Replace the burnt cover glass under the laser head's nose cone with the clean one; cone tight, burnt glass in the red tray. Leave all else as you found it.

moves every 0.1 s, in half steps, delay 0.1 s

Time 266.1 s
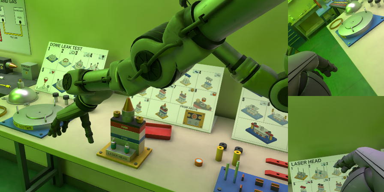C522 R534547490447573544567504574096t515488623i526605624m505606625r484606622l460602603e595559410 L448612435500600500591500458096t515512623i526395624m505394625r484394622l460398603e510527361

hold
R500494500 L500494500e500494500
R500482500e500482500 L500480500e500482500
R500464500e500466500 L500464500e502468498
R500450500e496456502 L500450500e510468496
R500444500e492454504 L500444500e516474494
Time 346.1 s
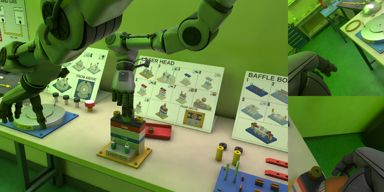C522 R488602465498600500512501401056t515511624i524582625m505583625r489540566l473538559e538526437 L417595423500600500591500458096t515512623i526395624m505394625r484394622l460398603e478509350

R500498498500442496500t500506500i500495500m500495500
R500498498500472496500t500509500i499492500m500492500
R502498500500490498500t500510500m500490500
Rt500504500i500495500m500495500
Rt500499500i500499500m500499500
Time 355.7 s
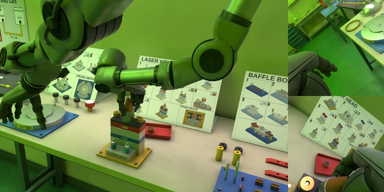C522 R489602465499600500563501577038t514520624i523574626m505573625r488543556l472540551e543537402 L417595423500600500591500458096t515512623i526395624m505394625r484394622l460398603e478509349

R498500500498552498500t504519496
R498500500498538498500
R498500498500522498500
Rt507519496i499489498
R500500500
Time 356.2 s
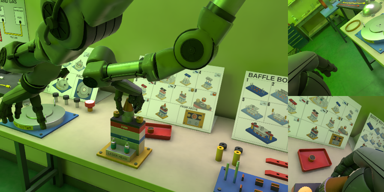C522 R489602465500600500586500551038t512521624i523574626m505573626r488543556l472540551e532533408 L417595423500600500591500458096t515512623i526395624m505394625r484394622l460398603e478509349

hold
R500500500498502500500t507517496m500492498
R498500500500508500500m500493498
R498500502500516500500
R498500502500518500500t506518496
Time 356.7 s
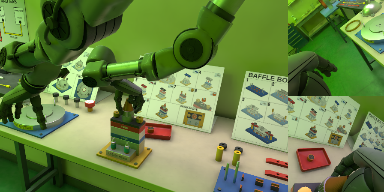C522 R489602465500600500588500548038t514521624i523574626m505572626r488543556l472540551e532533408 L417595423500600500591500458096t515512623i526395624m505394625r484394622l460398603e478509350

R498500502500516500500t506519496m500492498
Rm500492497
hold
Rt507519496
Ri499488498
R500500502500504500500t508520495m500491497
R500500502500510500500
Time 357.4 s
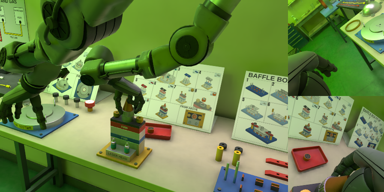C522 R489602465500600500591500541037t513521624i523574626m505572625r488543556l472540551e530531410 L417595423500600500591500458096t515512623i526395624m505394625r484394622l460398603e478509349

R500500502500518500500
R498500502500520500500
R498498502500516500500
R500498502500510500500
hold
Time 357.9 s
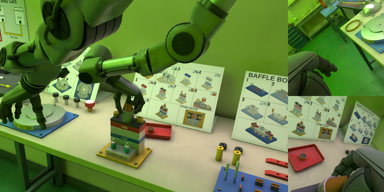C522 R489602465500600500595500530037t514521624i523574626m505572625r488543556l472540551e528530412 L417595423500600500591500458096t515512623i526395624m505394625r484394622l460398603e478509349

hold
R498500502500510500500
R498500502500518500500
R500498502500520500500t509519495m499492498
R500498502500518500500
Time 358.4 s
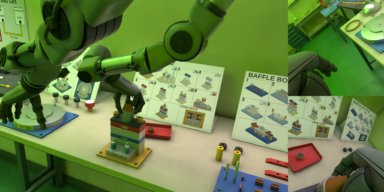C522 R489602464500600500597500526037t513521624i523574626m505572625r488543556l472540551e526529414 L417595423500600500591500458096t515512623i526395624m505394625r484394622l460398603e478509349

hold
hold
hold
Rt505510499i499494499m500496499
Rt499500500i500499500m500500501
Rt500499500i500501500m500501500
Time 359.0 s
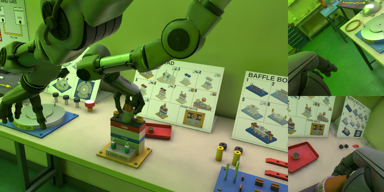C522 R489602464500600500599500517038t513520624i523574626m505572625r488543556l472540551e525528415 L417595423500600500591500458096t515512623i526395624m505394625r484394622l460398603e478509349

hold
Rt501500500i500501500m500501499
Rt501499500i500501500
Rt501496500i500505500m500505500
Rt502492500i501507500m500509500r500498504l500499504
Rm500507500r500499505
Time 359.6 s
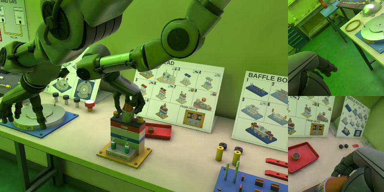C522 R489602465500600500599500516044t513517624i523577626m505576625r488543556l472540551e525528415 L417595423500600500591500458096t515512623i526395624m505394625r484394622l460398603e478509350

R500500500t501497500r500499505l500499505
Ri500500499r500499505l500499504
Rr500499505l500499504
R500498500t500497500i500503499m500503500r500499504
R500496500t500493500i501507500m500506500
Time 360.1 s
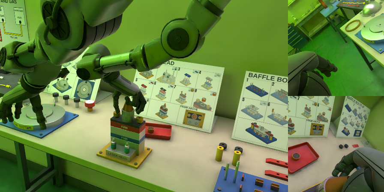C522 R489602465500600500599500516056t515511624i524582625m505583625r489541564l473538558e525528415 L417595423500600500591500458096t515512623i526395624m505394625r484394622l460398603e478509349

R500486500500492500500t500490500i501509500m500509500
R500472500500480500500t500489500i501510500m500510500
R500450500500464500500t500489500i501510500m500511500
R500424500500448500500t500490500i501509501m500511500
R500408500500434500500t501490499i501510499m500511500
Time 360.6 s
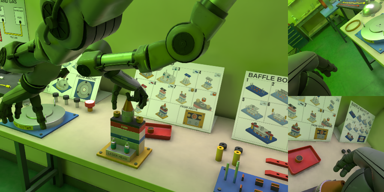C522 R489596465500600500596500529083t515497624i525596625m505596625r489540566l473538559e529531412 L417595423500600500591500458096t515512623i526395624m505394625r484394622l460398603e478509349

R500410498502428500500m500507500
R500422500502432500500t500497499
R502440500500444500500
R500460500500462500500
hold
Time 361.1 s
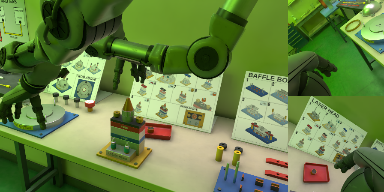C522 R489575465500600500564501577096t515488623i526603625m505606625r489540566l473538559e540536401 L417595423500600500591500458096t515512623i526395624m505394625r484394622l460398603e478509349

hold
R500500502
hold
hold
hold
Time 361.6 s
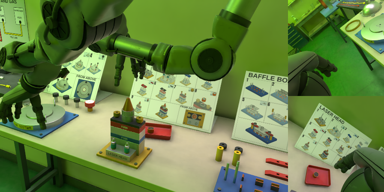C522 R489573465500600500559500581096t515488623i526603625m505606625r489540566l473538559e541537400 L417595423500600500591500458096t515512623i526395624m505394625r484394622l460398603e478509349

hold
hold
hold
hold
hold
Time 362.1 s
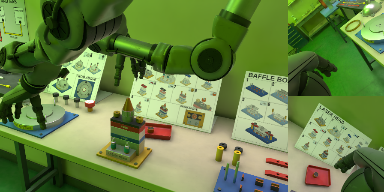C522 R489573465500600500559500581096t515488623i526604625m505606625r489540566l473538559e541537400 L417595423500600500591500458096t515512623i526395624m505394625r484394622l460398603e478509349

hold
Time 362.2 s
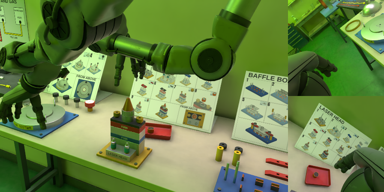C522 R489573465500600500559500581096t515488623i526604625m505606625r489540566l473538559e541537400 L417595423500600500591500458096t515512623i526395624m505394625r484394622l460398603e478509349

hold
hold
hold
hold
hold
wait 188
done
